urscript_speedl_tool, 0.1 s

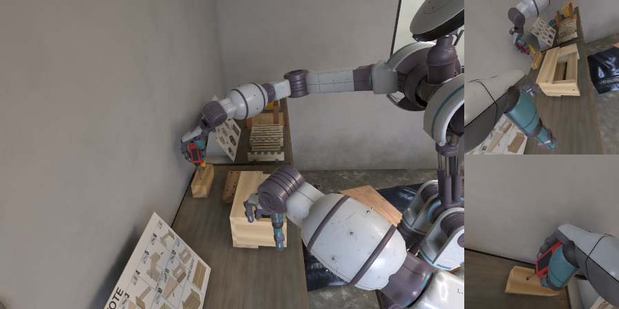R -235 676 1187, -2 100 1, -92 -2 39, 34, tips 5 28 151, 31 78 154, 7 88 155. L 42 622 648, 0 100 0, 43 0 -90, 115, tips 21 10 153, 30 -125 154, 6 -125 155. Base. Camera 1704, -5 49 87, 100 9 0

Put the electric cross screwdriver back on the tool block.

speedl(in_tool([0.000, 0.000, 0.000, 0.00, 0.00, 0.00]), a=5) # right
rq_move(214) # right
set_thumb([0.000, 0.000, 0.000]) # right
set_index([0.000, 0.000, 0.000]) # right
set_middle([0.000, 0.000, 0.000]) # right
speedl(in_tool([0.000, 0.000, 0.000, 0.00, 0.00, 0.00]), a=5) # left
rq_move(9) # left
set_thumb([0.000, 0.000, 0.000]) # left
set_index([0.000, 0.000, 0.000]) # left
set_middle([0.000, 0.000, 0.000]) # left
set_base([0.000, 0.000, 0.00])
